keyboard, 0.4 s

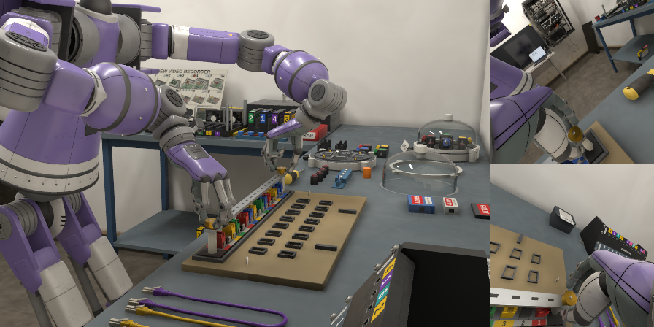R -59 298 922, 6 100 -7, 69 -9 -72, 29, tips 15 25 124, 24 69 125, 7 69 125, -10 41 64. L 92 298 1344, -8 100 5, 86 10 -50, 29, tips 15 -25 124, 23 -69 126, 6 -69 125, -10 -40 65. Base. Camera 384, 0 21 98, 100 0 0

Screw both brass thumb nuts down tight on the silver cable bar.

R> a2 s1 q42 x1 L> w1 q36 ring 0 0 1
